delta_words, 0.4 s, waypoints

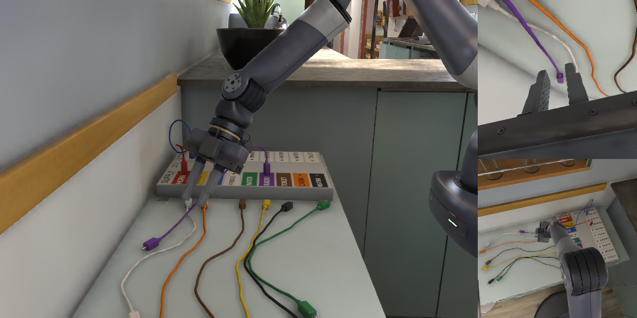R -82 322 823, -42 83 -37, 88 26 -41, 23. Base. Camera 383, 0 29 96, 100 0 0

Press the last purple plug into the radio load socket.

R left 35 down 9 near 29 tipnear 24 cw 4 tipright 4 B500500500
